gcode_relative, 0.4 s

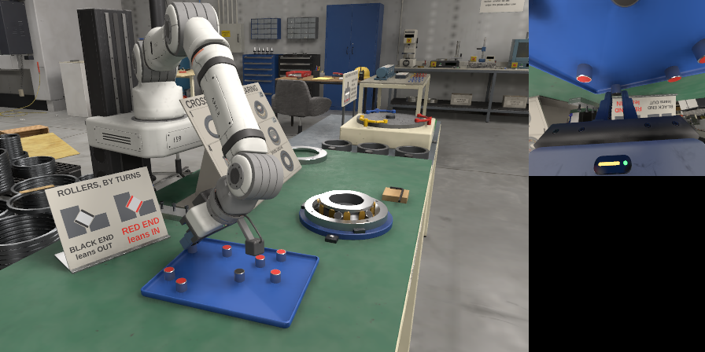R 503 -336 33, -71 6 -70, -8 -100 0, 17. Base. Camera 1012 -834 389, -54 78 -31, 83 56 -1

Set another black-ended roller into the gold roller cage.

G91 G1 X13.2 Y35.7 Z44.4 A-0.2 B-3.4 C-6.5 S13.1
